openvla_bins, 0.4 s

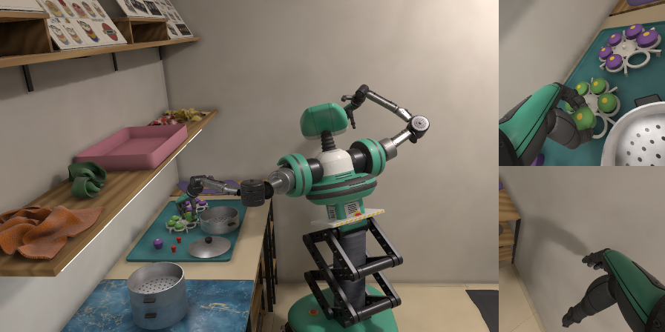R 543 -228 2300, 8 94 32, -41 -26 88, 96, tips 15 -12 123, 21 106 124, 4 106 125, -13 107 122, -28 104 102. L -288 234 1976, 7 95 31, 82 13 -56, 34, tips 15 -21 124, 24 -69 126, 6 -70 125, -10 -42 56, -22 -42 51. Base. Camera 885, -8 -95 -31

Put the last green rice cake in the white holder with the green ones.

128 128 128 128 128 128 255 128 128 128 128 128 128 128 128 128 128 128 128 128 128 128 129 135 129 128 128 128 51 128 128 128 128 128 128 128 128 128 128 128 128 128 128 128 128 128 128
